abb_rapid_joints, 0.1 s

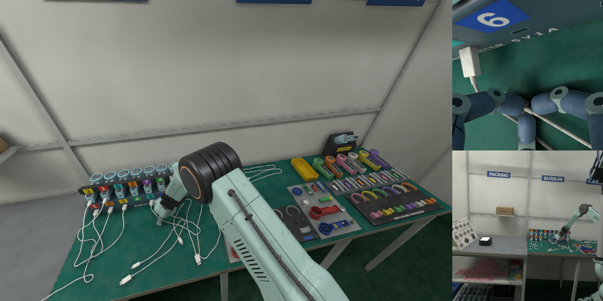R joints -14 49 89 61 9 103, 624 209 6, 44 28 -85, -73 -45 -52, 11, tips 0 -13 132, 12 6 133, -12 6 133. Torso joints 266. Base. Camera 50 169 731, 71 -38 -59, -47 -88 0
MoveAbsJ [-14.1,48.7,89.0,61.2,8.9,103.0], vmax, fine, tool0;
g_MoveTo 10.8;
Set_thumb [0.0,-12.6,132.4];
Set_index [12.2,6.1,133.0];
Set_middle [-12.5,6.3,133.1];
Set_torso [266.3];
Set_base [0.0,0.0,0.0];

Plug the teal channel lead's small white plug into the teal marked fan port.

MoveAbsJ [-14.2,49.0,88.4,59.9,9.0,104.3], vmax, fine, tool0;
g_MoveTo 2.0;
Set_thumb [0.0,-8.6,132.4];
Set_index [7.2,4.1,132.0];
Set_middle [-7.5,4.3,132.1];
